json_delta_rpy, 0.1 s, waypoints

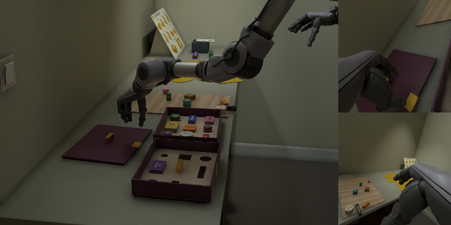R 431 -227 333, 38 42 -82, 92 -14 36, 96, tips 15 -12 123, 26 105 124, 5 106 125, -16 106 122, -40 102 103. L 543 464 95, 0 -1 -100, -98 -19 1, 48, tips 15 -15 124, 23 -79 125, 5 -78 125, -11 -40 66, -27 -38 60. Base. Camera -809 1256 676, 77 -54 -33, -57 -82 0

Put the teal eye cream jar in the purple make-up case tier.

{"right": {"position": {"x": -0.1, "y": 0.0, "z": 0.7}}, "left": {"thumb": {"thumb_x": 0.0, "thumb_y": -0.1, "thumb_z": 0.0}, "index": {"index_x": 0.1, "index_y": 0.2, "index_z": 0.0}, "middle": {"middle_x": 0.0, "middle_y": 0.2, "middle_z": 0.0}, "ring": {"ring_x": 0.1, "ring_y": 0.0, "ring_z": 0.1}, "little": {"little_x": 0.2, "little_y": -0.1, "little_z": 0.0}}, "base": {"forward": 7.9, "left": -13.2, "turn_left": 0.0}}
